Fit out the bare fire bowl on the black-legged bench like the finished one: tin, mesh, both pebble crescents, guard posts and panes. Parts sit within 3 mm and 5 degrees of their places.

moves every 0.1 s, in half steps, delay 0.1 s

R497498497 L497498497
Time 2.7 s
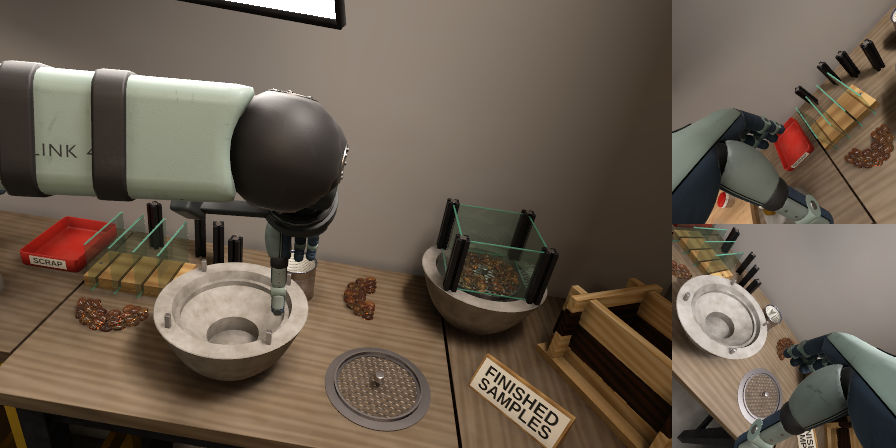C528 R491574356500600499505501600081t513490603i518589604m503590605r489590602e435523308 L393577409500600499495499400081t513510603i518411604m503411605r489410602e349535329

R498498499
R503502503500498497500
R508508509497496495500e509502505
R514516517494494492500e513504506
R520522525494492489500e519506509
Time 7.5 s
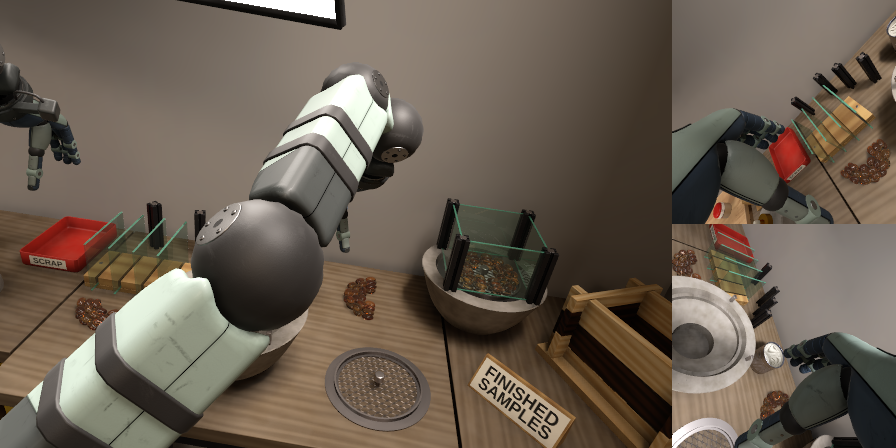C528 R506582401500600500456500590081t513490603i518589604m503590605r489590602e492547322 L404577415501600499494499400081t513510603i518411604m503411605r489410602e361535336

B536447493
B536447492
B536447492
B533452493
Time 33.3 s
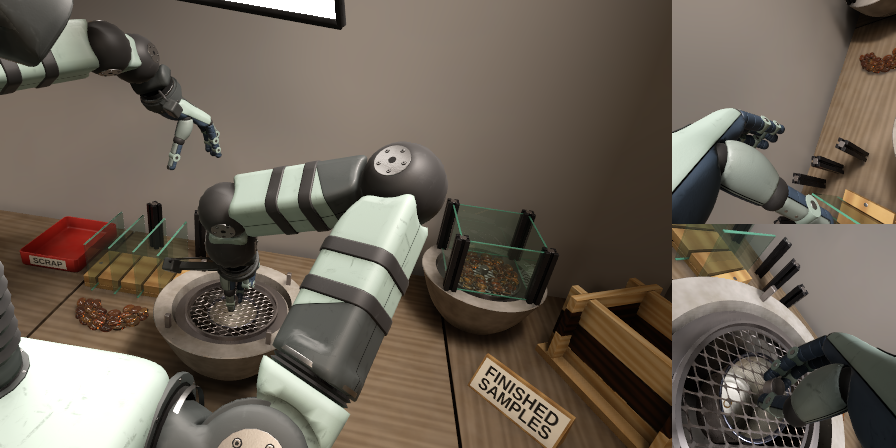C528 R468629413498600500503500600009t514525605i522547605m505547605r492536546e520548365 L442582453500600500441500419081t513510603i518411604m503411605r489410602e387536374

hold
Ri500501500m500501500
Rt500499500m500501500
Rt500497500i500503500m500503500
Rt500494500i500509499m500509500r500499503
Rt500492499i499513499m500512500r500499504
Rt500492499i499512499m500512500r500499504
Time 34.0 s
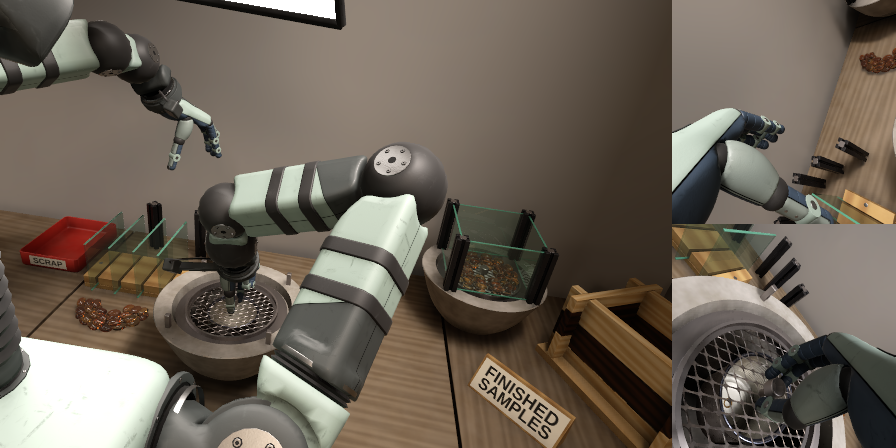C528 R468629413498600500503500600019t513521605i522552606m506552605r492536547e520548365 L442582453500600500441500419081t513510603i518411604m503411605r489410602e387536374

Rt499496500i498508500r500499505
Rt499499500r500499505
R498496499
R500478497t500501500i499500500
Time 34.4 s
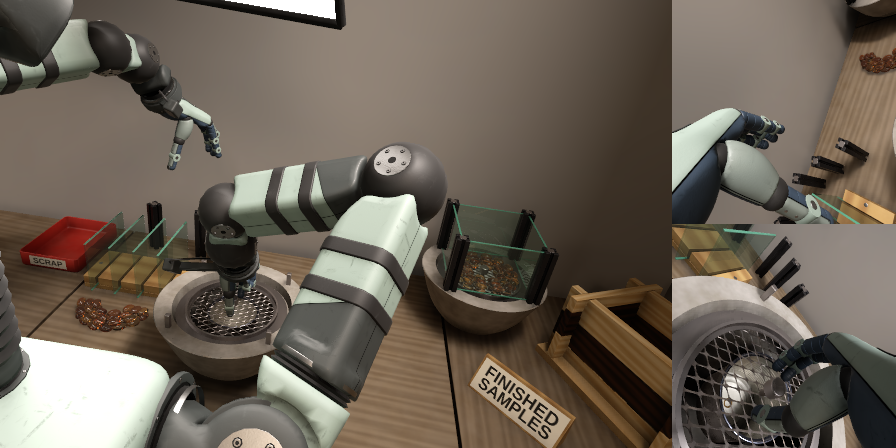C528 R468629413498600500503500600037t513514604i520564605m506564605r492534553e520548365 L442582453500600500441500419081t513510603i518411604m503411605r489410602e387536374

R502456501r500500501
R513444519501502498500
R527448539501504498500
R541468559500508497500
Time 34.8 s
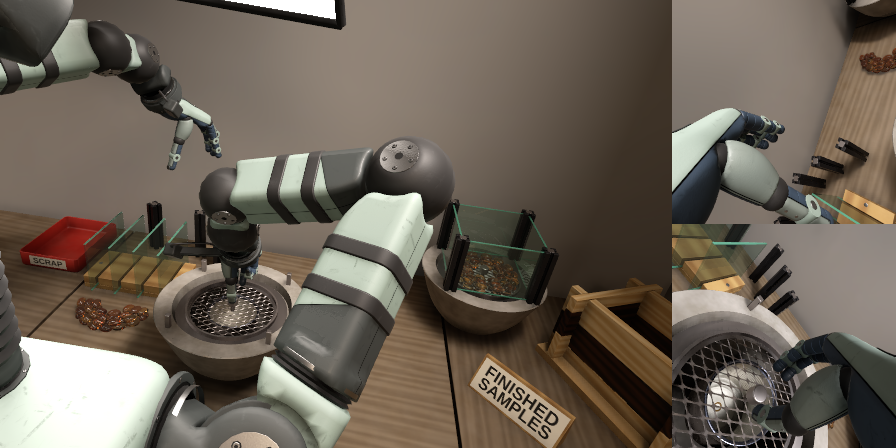C528 R469622415498600500504500600037t513515604i520564605m506564605r492534555e521545361 L442582453500600500441500419081t513510603i518411604m503411605r489410602e387536374

R549486572500510497500e509520513
R543496561500508497500
R528498540501506498500
R511496518
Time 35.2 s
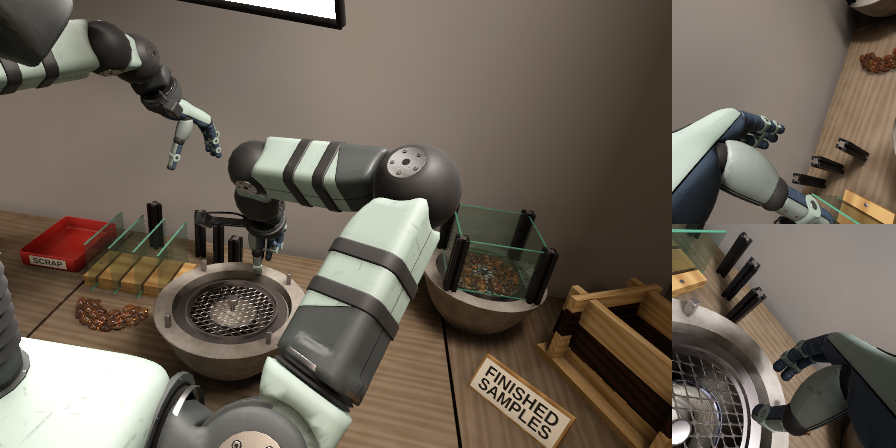C528 R478618429500600499510501600037t513515604i520564605m506564605r492534555e523547362 L442583453500600500441500419081t513510603i518411604m503411605r489410602e387536374

R502498501
hold
hold
hold
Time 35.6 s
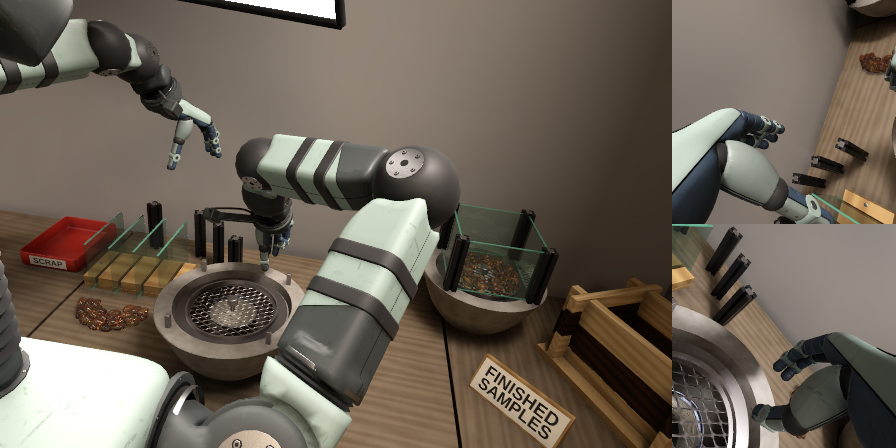C528 R480617431500600500511500599037t513515604i520564605m506564605r492534555e523548363 L442582452500600500441500419081t513510603i518411604m503411605r489410602e387536373

hold
Ri500501501m500499500
Rt500494501i499507502m499492497
Rt500485501i497516501m499479483
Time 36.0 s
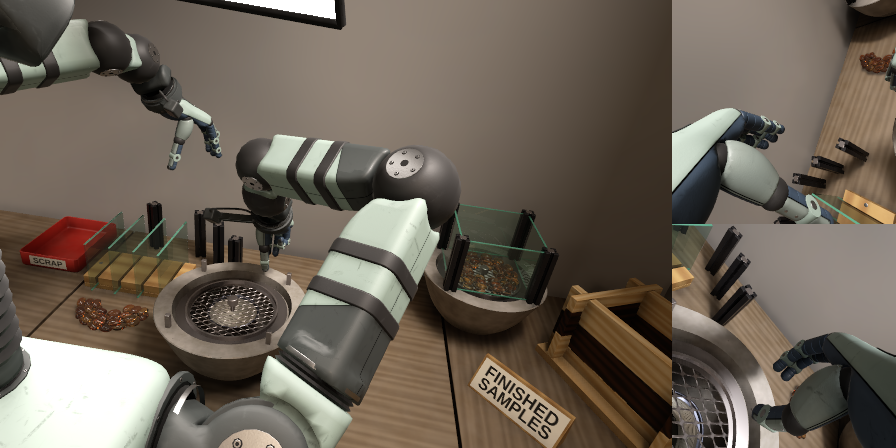C528 R480617431500600500511500599037t513515604i520564605m506564605r492534555e523548363 L442582453500600500441500419081t513510603i518411604m503411605r489410602e387536374

Rt500479499i495521498m499474466
Rt500480498i495518497m500482466
Ri498510498m501493475
Ri497504499m501500489
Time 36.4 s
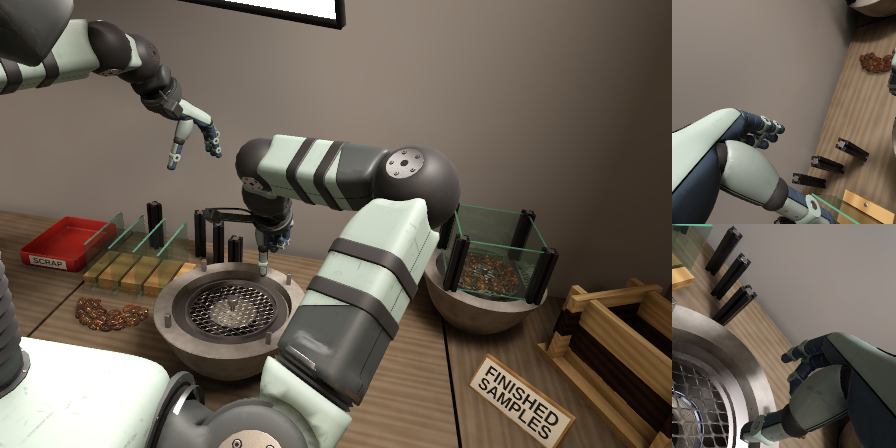C528 R480617431500600500511500599050t513499605i516582606m504539580r492534555e523548363 L442582453500600500441500419081t513510603i518411604m503411605r489410602e387536374

Ri498500500m500500495
Rm500500498
R506502505502508501500t500507501i500497501
R517508523506524505500t500509501i500494501
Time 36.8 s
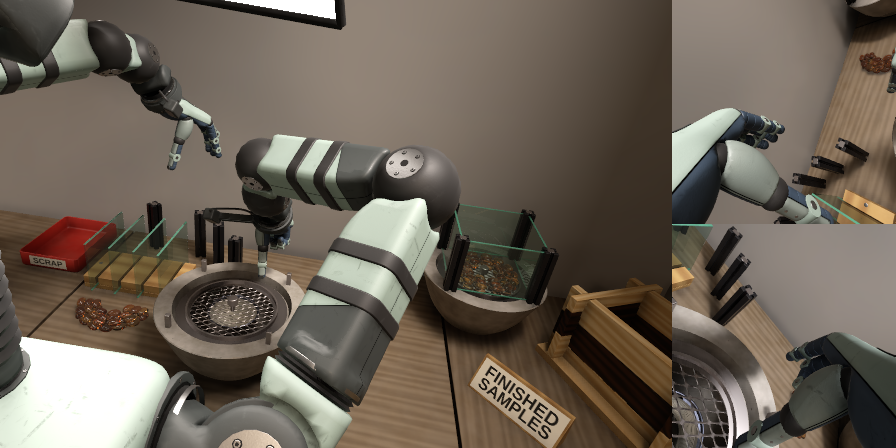C528 R480617431500600500511500599061t513490603i513589604m505537563r492534555e523548363 L442582453500600500441500419081t513510603i518411604m503411605r489410602e387536374

R530516539512540510500t500508501i500491501
R539520552515552513500t500506500
R544522556518556513500t500505500i500495500
R545522555518558513500t500502500
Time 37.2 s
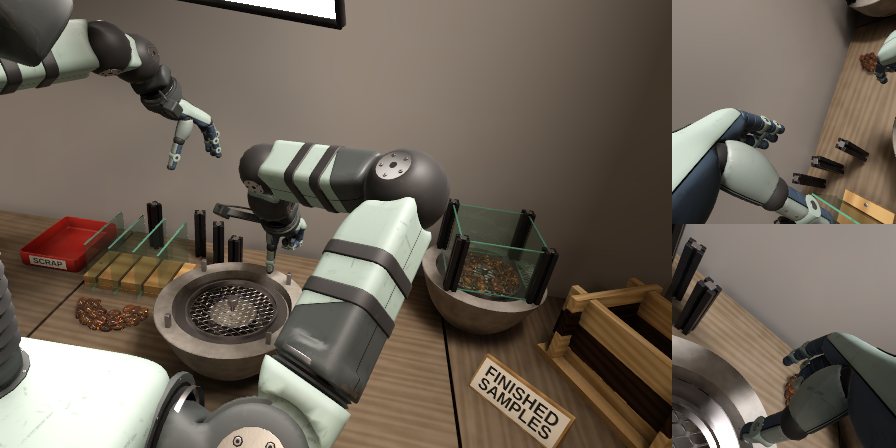C528 R486621439495600508537495593047t513499605i513580605m505537562r492534555e521550366 L442582453500600500441500419081t513510603i518411604m503411605r489410602e387536374

R549522550518558513500t500509501i500490501m500500499r500500499
R553522546518558513500t500501500i500499500m500499500r500500501
R557522538518558513500t500508500i500493500m500500499r500500499
R559524533518558513500t500498499i500503499m500500501r500500501e468530528
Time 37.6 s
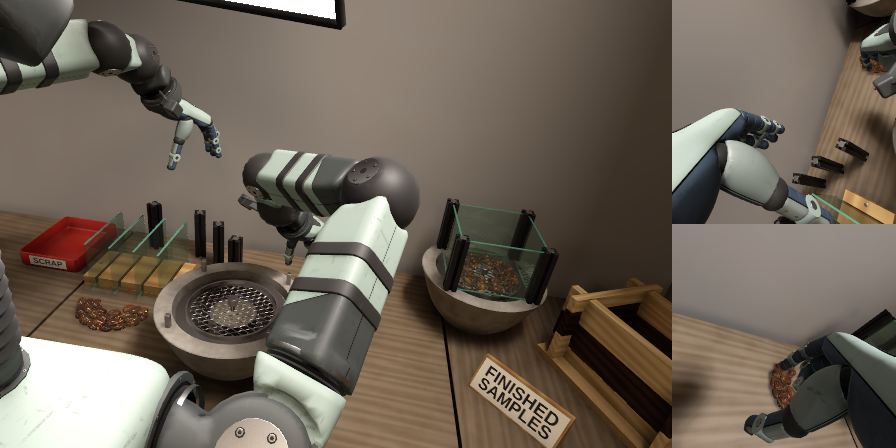C528 R496626451492597523573490568037t513505605i513573606m505537562r492534555e515556373 L442582453500600500441500419081t513510603i518411604m503411605r489410602e387536373

R564524526518558513500i500502500e465526525
R567522523519558514500t500496500e469528524
R569522518519558514500
R571528516517558514500
